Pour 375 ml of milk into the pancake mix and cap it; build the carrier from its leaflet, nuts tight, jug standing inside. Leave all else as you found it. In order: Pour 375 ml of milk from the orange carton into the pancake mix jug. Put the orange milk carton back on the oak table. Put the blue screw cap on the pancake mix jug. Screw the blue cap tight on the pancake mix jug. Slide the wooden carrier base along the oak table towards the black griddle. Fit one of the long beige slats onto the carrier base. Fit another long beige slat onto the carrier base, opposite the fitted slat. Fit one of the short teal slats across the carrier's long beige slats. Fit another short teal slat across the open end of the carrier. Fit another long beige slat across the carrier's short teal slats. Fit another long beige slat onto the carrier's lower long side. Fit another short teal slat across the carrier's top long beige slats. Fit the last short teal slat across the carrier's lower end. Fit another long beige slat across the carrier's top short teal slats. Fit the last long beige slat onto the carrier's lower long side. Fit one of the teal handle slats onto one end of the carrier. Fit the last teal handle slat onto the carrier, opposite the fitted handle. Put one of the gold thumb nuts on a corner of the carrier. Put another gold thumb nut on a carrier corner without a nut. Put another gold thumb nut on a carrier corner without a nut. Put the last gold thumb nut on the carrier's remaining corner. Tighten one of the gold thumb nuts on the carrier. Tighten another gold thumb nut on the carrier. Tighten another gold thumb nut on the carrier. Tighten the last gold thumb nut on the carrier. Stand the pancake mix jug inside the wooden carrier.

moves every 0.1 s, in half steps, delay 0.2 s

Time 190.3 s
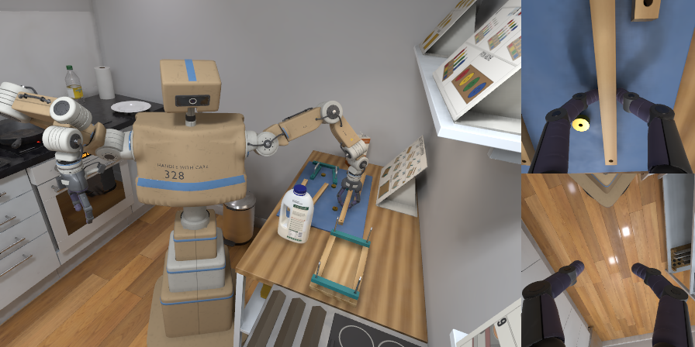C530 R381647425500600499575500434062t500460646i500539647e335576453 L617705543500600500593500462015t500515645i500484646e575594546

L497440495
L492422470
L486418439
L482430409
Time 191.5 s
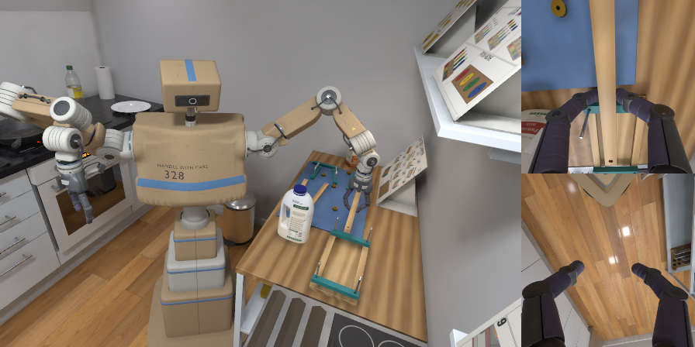C530 R381647425500600499575500434062t500460646i500539647e335576453 L609678497500600501592500461015t500515645i500484646e570578530

L476474379
L475476380500502500500
L475478374
L475480377497502500500
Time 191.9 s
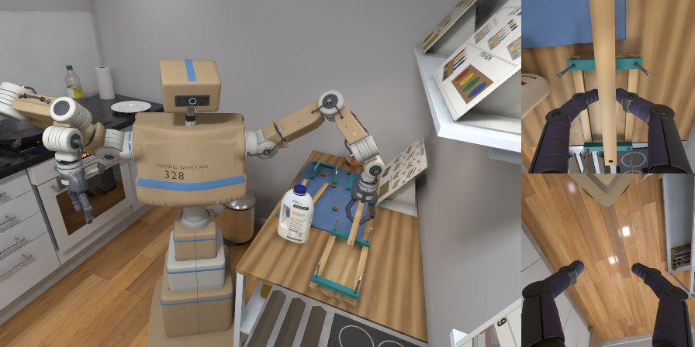C530 R381647425500600499575500434062t500460646i500539647e335576453 L605674471500600500592500460015t500515645i500484646e571578514

L477482387
L485486427
L493494474
hold
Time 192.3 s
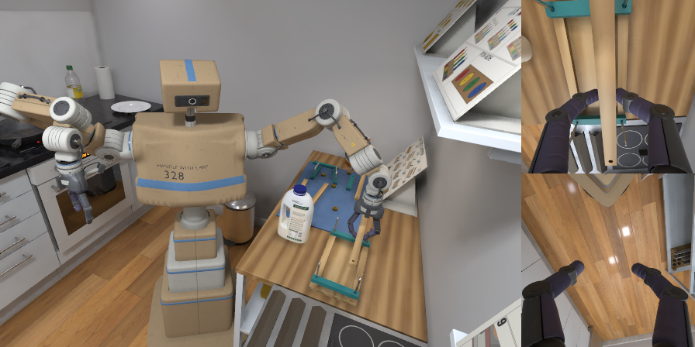C530 R381647425500600499575500434062t500460646i500539647e335576453 L600671447500600501591500459015t500515645i500484646e566580494

L500496506
hold
hold
L511504496
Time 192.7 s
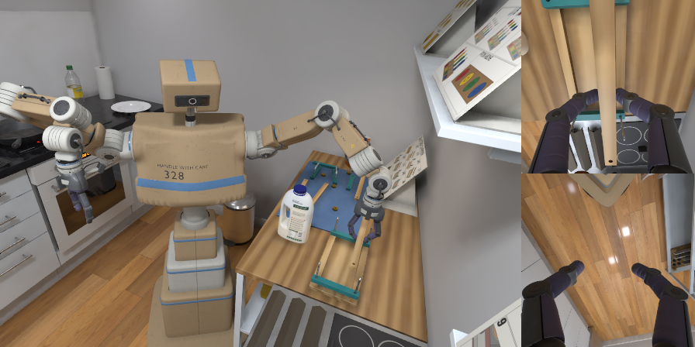C530 R381647425500600499575500434062t500460646i500539647e334576453 L600670446500600500591500459015t500515645i500484646e566581491

L526510491
L533516489502500501500
L530516489
L519516493
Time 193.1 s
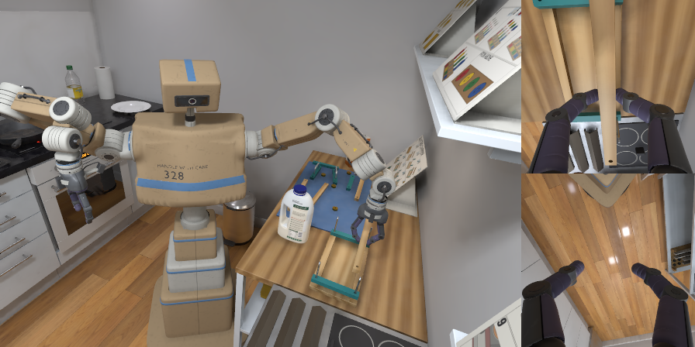C530 R381647425500600499575500434062t500460646i500539647e334576453 L604672444500600500591500459015t500515645i500484646e566583489

L507514498
L499512502
L496510502
L496506502
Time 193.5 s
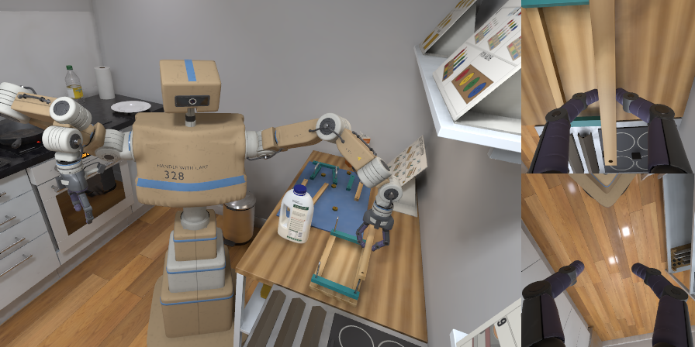C530 R381647425500600499575500434062t500460646i500539647e334576453 L607676443499600501591501459015t500515645i500484646e567588485

hold
hold
L497496503
L497498503
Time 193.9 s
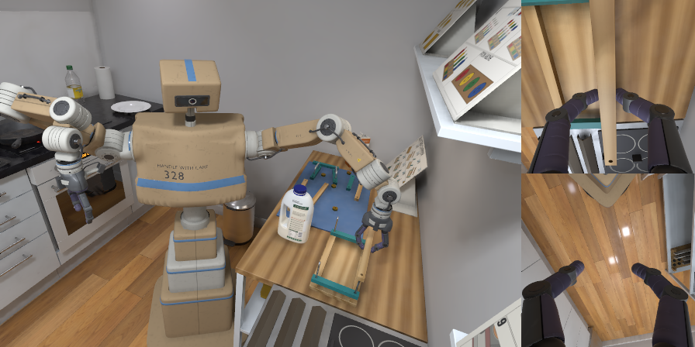C530 R381647425500600499575500434062t500460646i500539647e334576453 L607678443499600500591501459015t500515645i500484646e568589485

L497506503
L499514502
L499512502
hold
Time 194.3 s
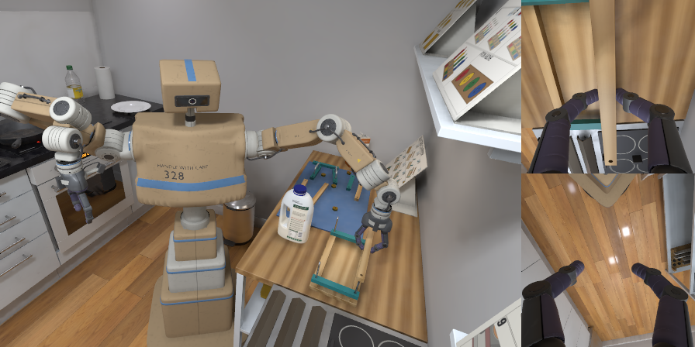C530 R381647425500600499575500434062t500460646i500539647e334576453 L607679443499600500591501459015t500515645i500484646e568589485

hold
hold
hold
hold
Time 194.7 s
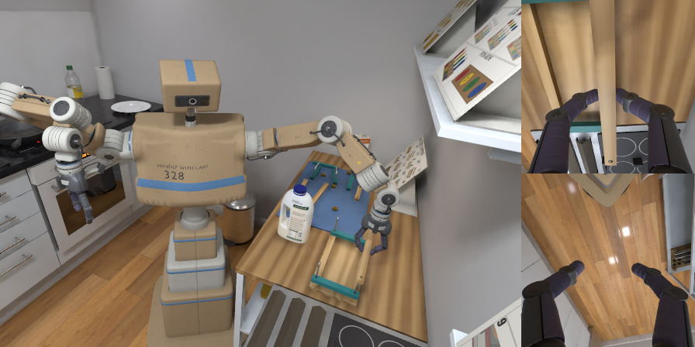C530 R381647425500600500575500434062t500460646i500539647e334576453 L607681443499600500591501459015t500515645i500483646e568590484

L496494502
hold
hold
hold
